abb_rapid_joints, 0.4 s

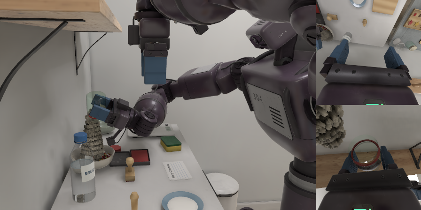R joints 78 56 -68 116 131 72 -92, 723 -106 235, 89 15 42, -4 96 -27, 59. L joints 129 77 -76 113 -62 98 -112, 571 181 372, 0 0 -100, 0 100 0, 94. Torso joints 149. Camera 618 701 441, -11 -96 -25, -99 11 1
T_ROB_R: MoveAbsJ [77.5,56.0,-68.3,116.0,130.8,72.0,-91.6], vmax, fine, tool0;
T_ROB_R: g_MoveTo 59.1;
T_ROB_L: MoveAbsJ [129.5,76.5,-75.7,113.1,-62.1,98.2,-112.4], vmax, fine, tool0;
T_ROB_L: g_MoveTo 94.0;
Set_torso [148.7];

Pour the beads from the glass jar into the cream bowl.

T_ROB_R: MoveAbsJ [77.5,55.6,-67.9,116.1,131.4,73.0,-92.2], vmax, fine, tool0;
T_ROB_R: g_MoveTo 49.2;
